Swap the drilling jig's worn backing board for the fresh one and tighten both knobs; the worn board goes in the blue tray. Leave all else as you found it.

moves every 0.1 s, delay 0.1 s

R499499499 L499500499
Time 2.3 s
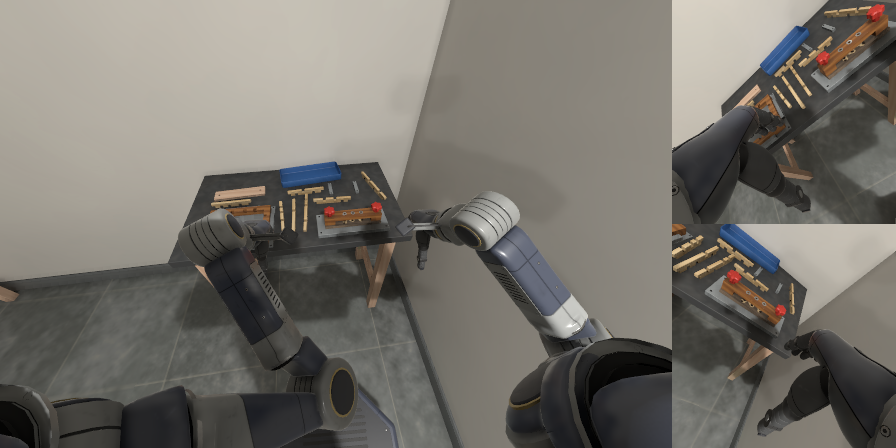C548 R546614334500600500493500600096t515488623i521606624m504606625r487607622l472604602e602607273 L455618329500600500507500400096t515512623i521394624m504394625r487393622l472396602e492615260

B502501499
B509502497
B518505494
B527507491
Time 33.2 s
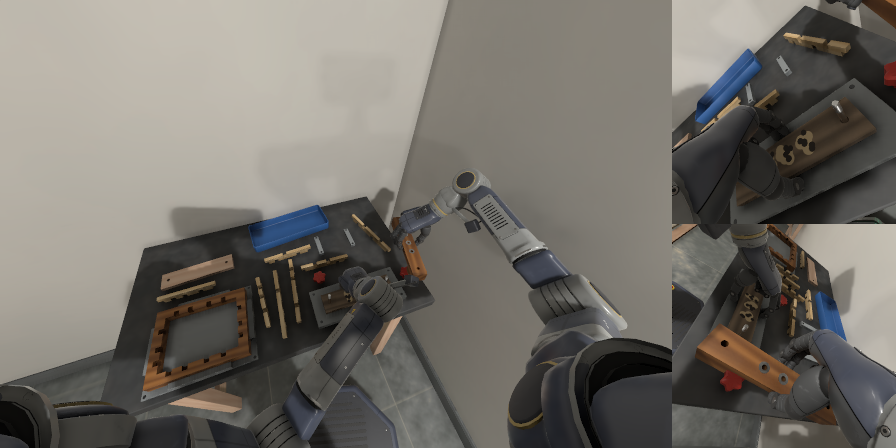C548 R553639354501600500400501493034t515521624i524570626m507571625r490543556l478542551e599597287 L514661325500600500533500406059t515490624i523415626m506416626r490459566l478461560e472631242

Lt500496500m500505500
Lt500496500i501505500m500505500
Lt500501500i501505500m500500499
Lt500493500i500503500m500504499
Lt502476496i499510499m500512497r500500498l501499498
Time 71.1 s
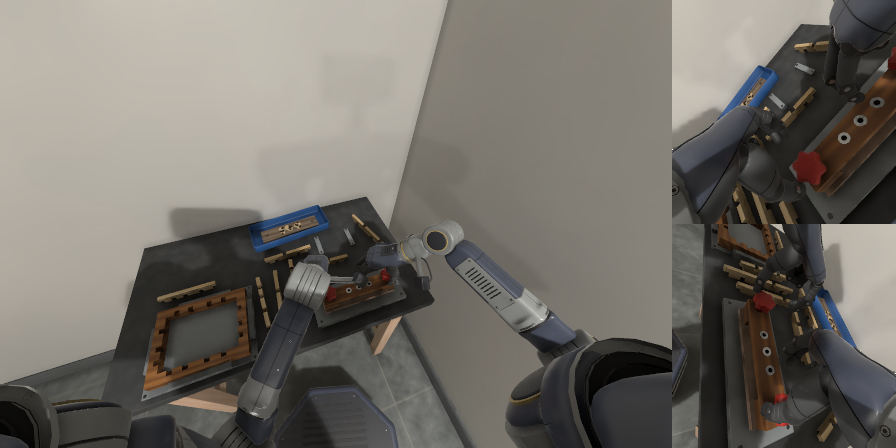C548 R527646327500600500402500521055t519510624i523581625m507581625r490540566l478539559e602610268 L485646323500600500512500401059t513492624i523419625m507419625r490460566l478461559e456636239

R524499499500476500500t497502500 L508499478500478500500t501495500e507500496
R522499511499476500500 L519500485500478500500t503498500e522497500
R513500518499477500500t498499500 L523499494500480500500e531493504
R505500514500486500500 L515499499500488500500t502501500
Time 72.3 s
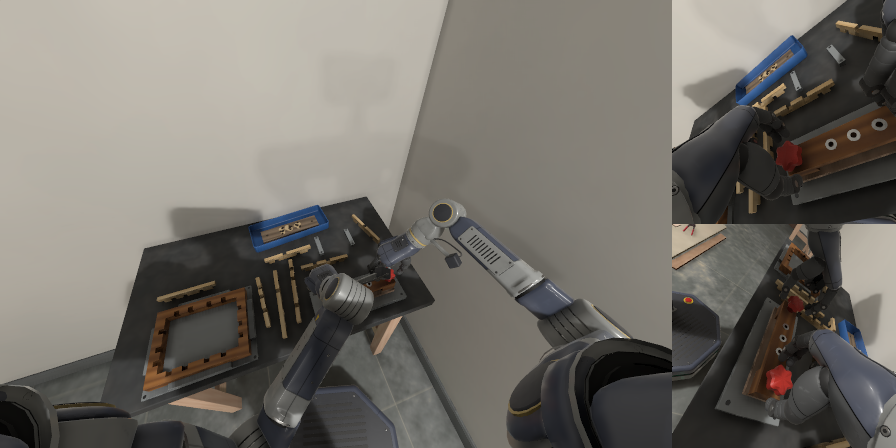C548 R535646332500600500402500480053t515513624i523581625m507581625r490540566l478539559e602603278 L493646318500600500546500411054t515488624i523419625m507419625r490460566l478461559e464634239

L499500499
hold
L499500499
R500499499500501500500t500505500i500495500m500495500 L499500499500498500500t500495500i500505500m500505500
R500499499500503500500 L499499499500496500500
R499499499500504500500t500505500i500495500m500495500 L499499499500494500500t500495500i500505500m500505500
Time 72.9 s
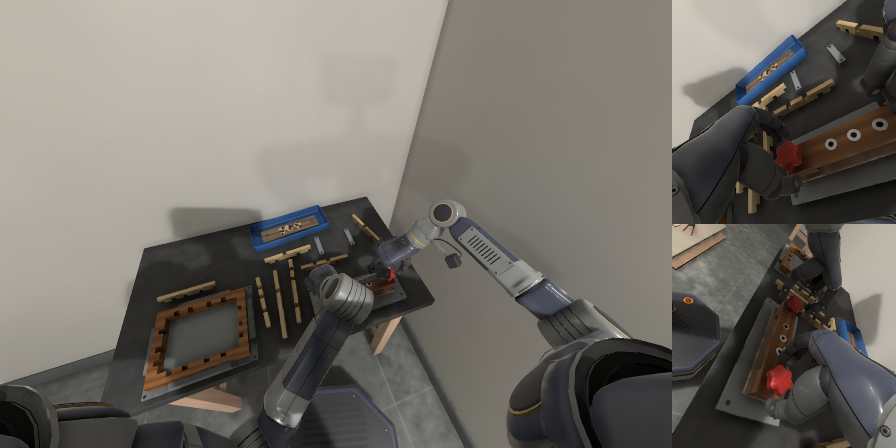C548 R536646332500600500402500482049t515515624i523579625m507579625r490540566l478539559e602603277 L493646318500600500548500412050t515486624i524421625m507421625r490460566l478461559e465634239

R499500499501504500500t500504500i500495500m500495500 L500499499500493500500t500496500i500504500m500505500
R499500499501504500500t500503500i500495500m500495500 L500500499500494500500t500496500i500504500m500505500
R499499499500502500500t500503500i500495500m500495500 Lt500496500i500504500m500505500
R499499499t500503500i500495500m500495500 L499499499t500496500i500504500m500505500
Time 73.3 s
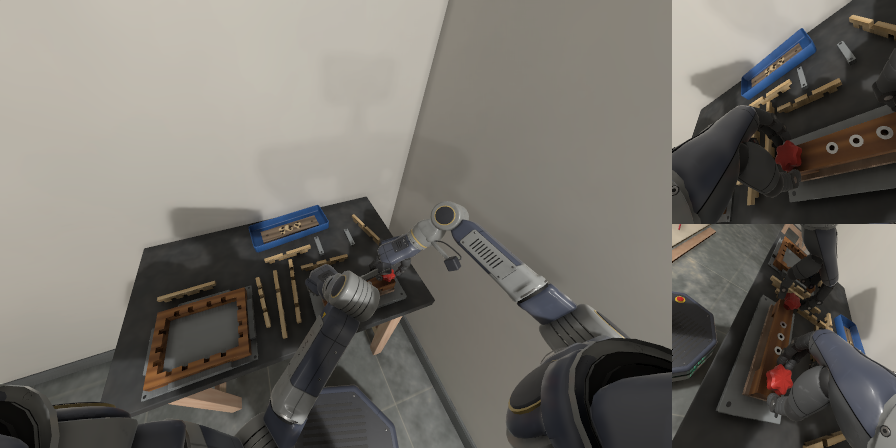C548 R536646332500600500401500487038t515519624i523572625m507573625r490540566l478539559e602604276 L493646318500600500555500416039t515481624i523427625m506427625r490460566l478461559e467633239

Rt500504500i501500500m499500500 Lt500496500i500504500m499500500
Rt500504500i500501500 Lt500496500i500504500m500499500
Rt500499500i500498500m500499500 Lt500494499i500503500m500504499
R499499499500506500500t501514497i499489498m500490497r500500498l501500499 L499500498500507500500t502478494i499511497m500513496r500499498l501500498
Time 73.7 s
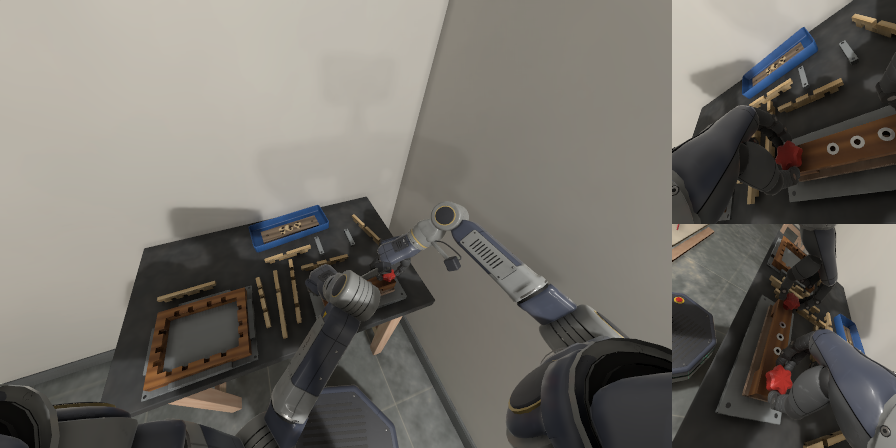C548 R536646332500600500401500487035t515522624i524572626m506572625r490540566l478539559e603604276 L493646318500600500555500417034t515478624i524429626m506428625r490460566l478461559e467633239

R499499499500517500500t503530490i498482495m500483494r500500497l501500497e504505486 L499500499500518500500t504464486i498519494m499520492r500500497
R500499499500525500500t505541483i497477493m499478491 L499499499500525499500t504460483i497522493m499521492l501499497
R500499499500528500500i497479493r500500497 L499499499500527499500t504459482i497522493m499521492r500500497
R500499499500528500500t506540483i497478493m498478491r500500497l500500498 L499499499500528500500r500500497l501500498
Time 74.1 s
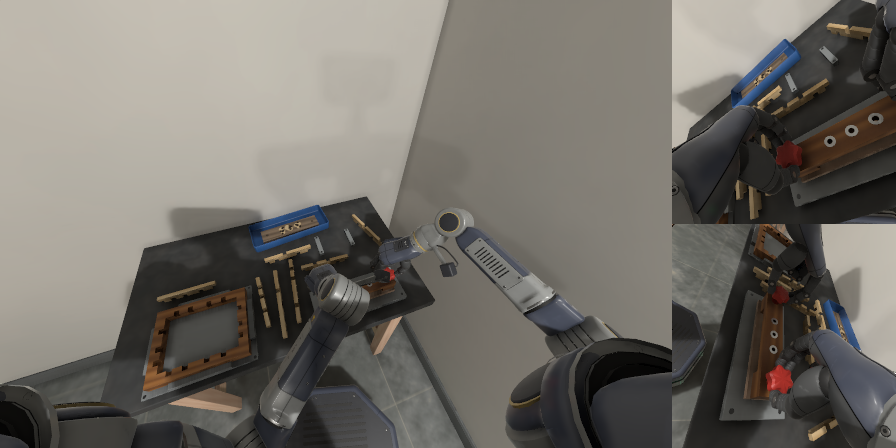C548 R536646332500600500401500514030t514524624i524569625m507570625r490540563l479540557e604608268 L493646318500600500530500405030t516475624i523430625m506431625r490460563l479460557e459635238

R500499499500528499500l500500498 L499499499500528500500t503460482r500500497l500500498
R500500500500528499500r500500497l501501498e498509481 L500499499501527500500t502460482i499523492r500500497l500500498
R500500500501528499500l501501498 L500499499501527500500
R500500500501528500500r500501497l500501498 L500499499500528499500t501460482r500499497l500499498
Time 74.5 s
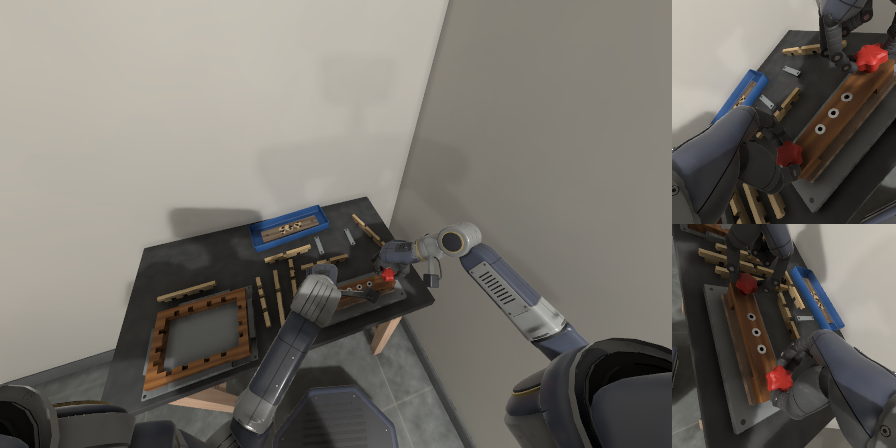C548 R536646332500600500415500553030t514524624i523569625m505570625r490540560l479540554e603612259 L493646318499600500489500401030t518475624i523430625m506431625r490460560l479460554e452636237

R501500500500528500500 L500499499500528499500
R501499500500528500500t508540482r500501498l500500498 L500499499500528500500
R501500500500528499500 L500499498500528500500t500460482r499499498l500499498
R502499500500529499500r499501498l500501498 L500499498500529500500
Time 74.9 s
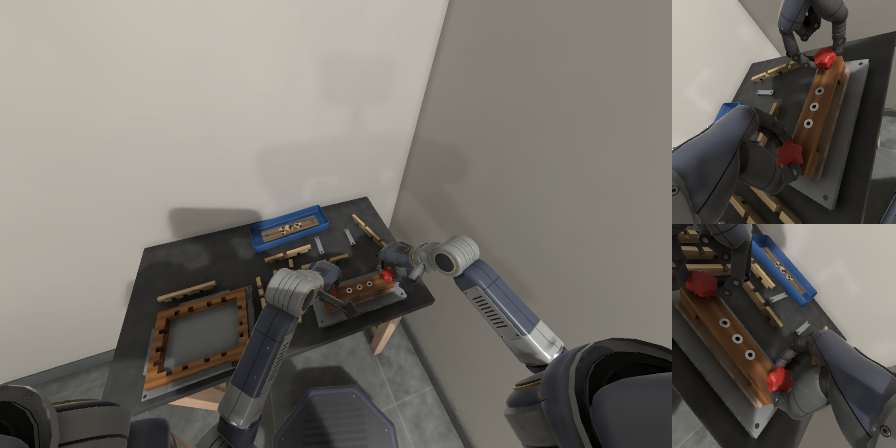C548 R535646332499600500444500583030t511524624i523568625m506570625r491541557l479541552e596620253 L493646318500600500450500413030t519475624i524429625m506432625r490459558l479459552e452636238

R502499500500529499500 L500499498500529500500
R502499499500529499500t512541482i498480493m500477490r499501499 L501499498500529500500t498460482r500498499e519497512
R503499499500529499500 L501499497500529500500
R503499499500529499500t516541482m498476490r500501500 L500499497500529500500t494460482m500518492
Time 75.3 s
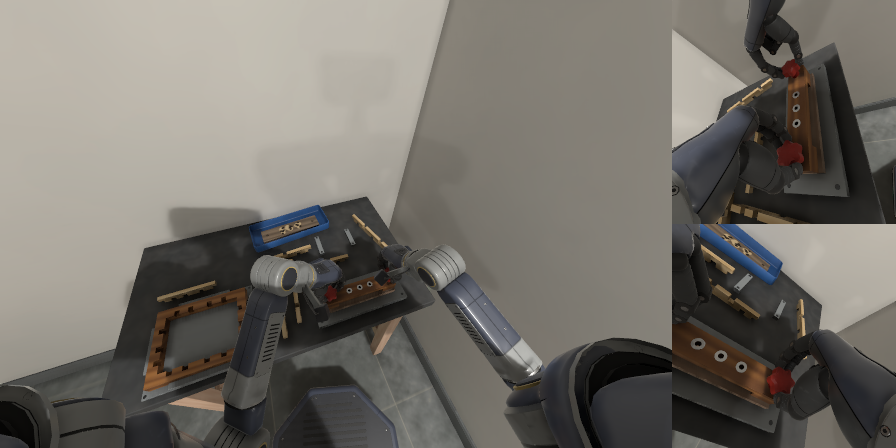C548 R535646332499600500482500598029t507524623i524566625m508571625r490542556l478542551e586627251 L493646318500600500419500441028t522474624i524431625m505433625r490458556l478458551e458635242

R503499499500530499500e475511508 L500499498500529500500
R504499498500524499500t520541481m496475489 L500499498500523500500t490462483i497521493
R501499497499512500500t520542481m500480491 L501499498500512500500t487463483m502518492
R501499498499504499500
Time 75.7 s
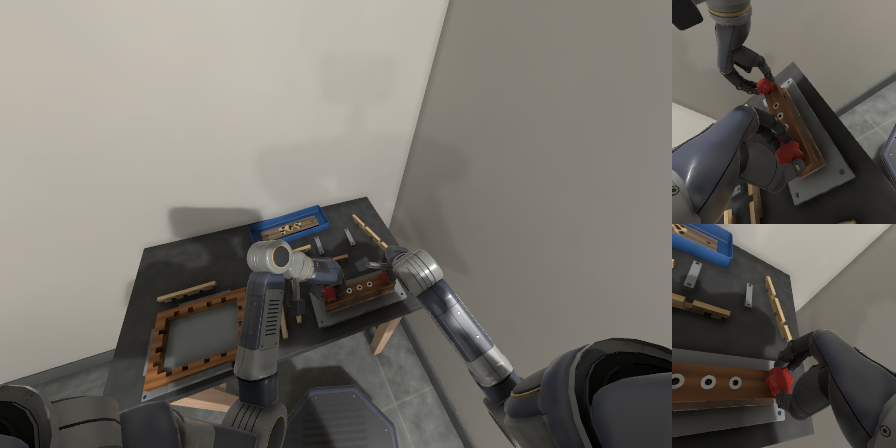C548 R535646332499600501516499599026t505526623i526565625m505568625r490543556l478542551e578630253 L493647318500600500404500472025t526472624i524431625m503434625r490457556l478458551e463634248

Rt522541482i495481493 Lt485463482
hold
Rt523541480
hold
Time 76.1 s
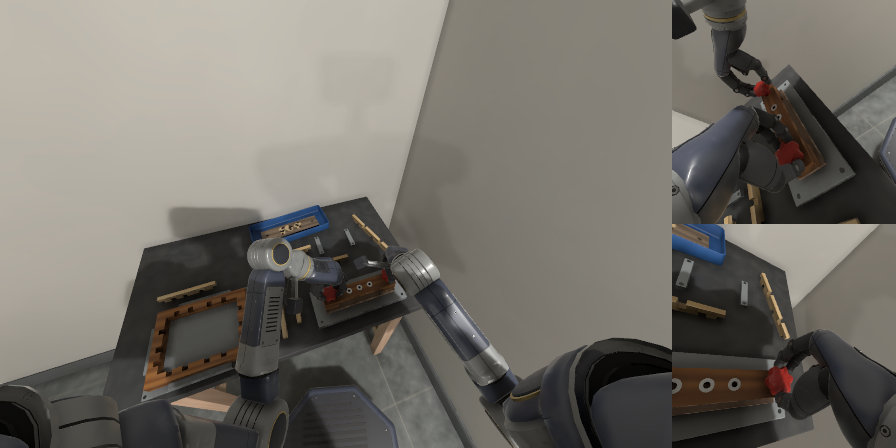C548 R536646333500600500517500599026t506526623i526566625m506568625r490543556l478542551e578630253 L493647318500600500404500473025t524473624i525432625m503434625r490457556l478458551e463634248

R500498497 L500499499
Ri495479492m499480491
hold
hold
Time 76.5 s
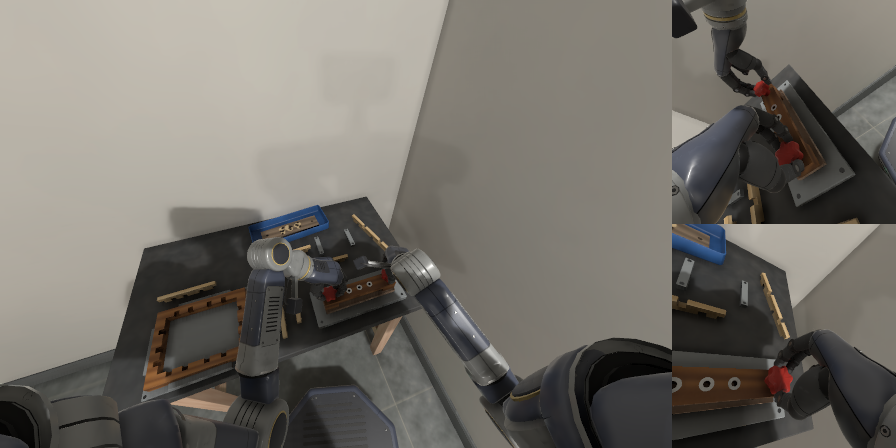C548 R536646332500600500517500599026t508526623i527566625m505568625r490543556l478542551e578630253 L493647318500600500404500472025t524473624i525432625m503434625r490457556l478458551e463634248

R500499498t513522494i496489497m500489496 L500500499t492480493i498510497m501510496
R500500498t499500500i499500500m501500500 Lt501500500i500501500m500501500
Rt500498500i500502500m500502500 L500501498t500501500i500498500m500498500
Rt500497500i500503500m500503500 Lt499502500i500497500m500497500
Rt501497500i500503500m500503500 Lt498503500i500496500m500496500
